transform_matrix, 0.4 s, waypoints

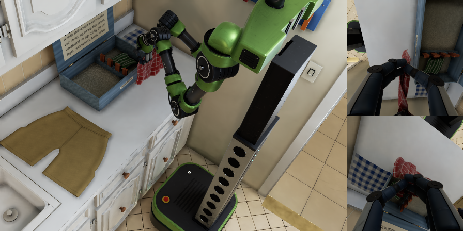R 546 -152 263, 3 -5 -100, -62 78 -5, 0, tips 0 -4 142, 12 7 145, -12 7 145. L 545 26 261, 7 0 -100, 100 -4 7, 0, tips 0 4 141, 12 -5 144, -12 -8 145. Base. Camera -259 1169 1539, 28 -58 -77, -79 -59 15
right matrix: -0.784 -0.620 0.030 0.546 -0.620 0.783 -0.046 -0.152 0.005 -0.055 -0.998 0.263; gripper: 0.000; thumb: 0.000 -0.004 0.142; index: 0.012 0.007 0.145; middle: -0.012 0.007 0.145
left matrix: 0.038 0.997 0.071 0.545 0.999 -0.038 -0.002 0.026 0.001 0.071 -0.997 0.261; gripper: 0.000; thumb: 0.000 0.004 0.141; index: 0.012 -0.005 0.144; middle: -0.012 -0.008 0.145
base: 0.000 0.000 0.000

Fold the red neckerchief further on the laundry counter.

right matrix: -0.785 -0.619 0.030 0.546 -0.620 0.783 -0.047 -0.152 0.006 -0.056 -0.998 0.263; gripper: 0.001; thumb: 0.000 0.010 0.134; index: 0.012 -0.008 0.138; middle: -0.012 -0.008 0.138
left matrix: 0.038 0.997 0.072 0.545 0.999 -0.038 -0.002 0.026 0.001 0.072 -0.997 0.261; thumb: 0.000 -0.008 0.135; index: 0.012 0.006 0.139; middle: -0.012 0.005 0.138
